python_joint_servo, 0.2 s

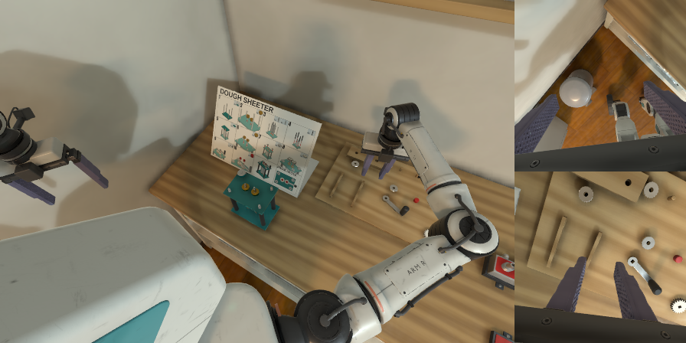R joints 91 85 -88 76 -90 93 26, 392 -612 133, 0 1 -100, -58 -82 -1, 43. L joints 131 31 -114 73 123 -99 37, 509 222 348, 0 0 -100, 0 -100 0, 128. Torso joints 393. Base. Camera 44 -180 890, 54 -8 -84, -30 -95 -10
right.servo_j([1.583, 1.477, -1.536, 1.319, -1.572, 1.619, 0.456])
right.gripper.move(0.043)
left.servo_j([2.278, 0.548, -1.991, 1.278, 2.140, -1.729, 0.648])
left.gripper.move(0.128)
torso.move(0.393)
base.move(0.000, 0.000, 0.000)

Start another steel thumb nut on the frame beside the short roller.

right.servo_j([1.533, 1.485, -1.546, 1.179, -1.566, 1.556, 0.176])
left.servo_j([2.277, 0.547, -1.992, 1.276, 2.140, -1.730, 0.648])
